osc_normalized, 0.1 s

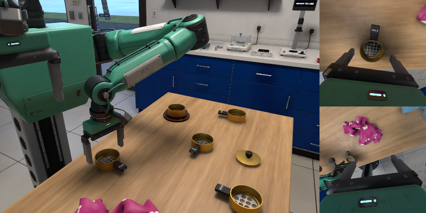R 488 -214 329, 0 0 -100, 0 -100 0, 110. L 376 8 54, -1 -1 -100, 0 -100 1, 110. Base. Camera 900 -332 497, -59 68 -43, 75 66 0

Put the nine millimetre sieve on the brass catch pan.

[0.000, 0.000, 0.000, 0.000, 0.000, 0.000, -1.00, 0.003, 0.006, -0.016, 0.000, 0.000, 0.000, -0.87, 0.000, 0.000, 0.000]
